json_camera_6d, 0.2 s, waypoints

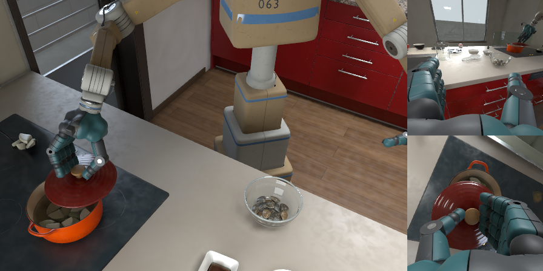R -369 90 1098, -31 90 29, -94 -34 3, 33, tips 0 -38 180, 43 21 184, 14 21 184, -14 21 184, -43 21 184. L 658 73 1168, -77 47 -42, -63 -55 54, 156, tips 0 97 180, 43 -93 183, 14 -93 183, -14 -93 183, -43 -93 183. Camera 971, 0 -75 -67
{"right": {"position": [-0.369, 0.090, 1.098], "rotation": [-0.121, 0.268, -0.956, -0.942, -0.336, 0.025], "gripper": 0.033, "thumb": [0.000, -0.038, 0.180], "index": [0.043, 0.021, 0.184], "middle": [0.014, 0.021, 0.184], "ring": [-0.014, 0.021, 0.184], "little": [-0.043, 0.021, 0.184]}, "left": {"position": [0.658, 0.073, 1.168], "rotation": [-0.023, -0.687, -0.727, -0.633, -0.553, 0.542], "gripper": 0.156, "thumb": [0.000, 0.097, 0.180], "index": [0.043, -0.093, 0.183], "middle": [0.014, -0.093, 0.183], "ring": [-0.014, -0.093, 0.183], "little": [-0.043, -0.093, 0.183]}}

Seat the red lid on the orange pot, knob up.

{"right": {"position": [-0.381, 0.098, 1.087], "rotation": [-0.121, 0.268, -0.956, -0.942, -0.335, 0.026], "gripper": 0.018, "thumb": [0.000, -0.018, 0.174], "index": [0.043, 0.012, 0.180], "middle": [0.014, 0.012, 0.180], "ring": [-0.014, 0.012, 0.180], "little": [-0.043, 0.012, 0.180]}, "left": {"position": [0.658, 0.072, 1.168], "rotation": [-0.022, -0.687, -0.726, -0.633, -0.552, 0.542], "gripper": 0.156, "thumb": [0.000, 0.097, 0.180], "index": [0.043, -0.093, 0.183], "middle": [0.014, -0.093, 0.183], "ring": [-0.014, -0.093, 0.183], "little": [-0.043, -0.093, 0.183]}}
